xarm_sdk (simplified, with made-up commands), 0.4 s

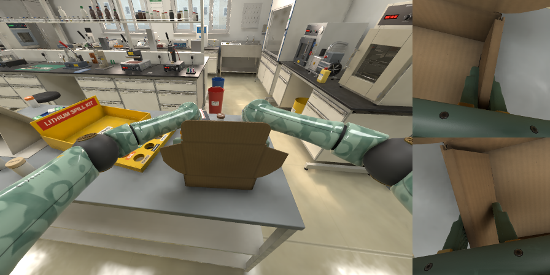R 542 -106 891, -13 -1 -99, -6 100 0, 33. L 510 111 874, -51 -2 -86, -4 100 0, 9. Base. Head 6 39. Camera 184 9 1304, 77 8 -63, 11 -99 0
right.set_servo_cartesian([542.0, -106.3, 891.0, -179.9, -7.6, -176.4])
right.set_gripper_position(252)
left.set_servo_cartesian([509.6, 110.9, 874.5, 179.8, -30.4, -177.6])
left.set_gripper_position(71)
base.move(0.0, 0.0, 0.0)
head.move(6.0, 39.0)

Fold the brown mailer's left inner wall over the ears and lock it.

right.set_servo_cartesian([541.4, -111.0, 886.4, -180.4, -8.2, -176.6])
right.set_gripper_position(123)
left.set_servo_cartesian([508.9, 108.1, 874.7, 180.7, -31.9, -178.1])
left.set_gripper_position(51)
base.move(0.1, 0.1, 0.0)
head.move(5.9, 39.0)
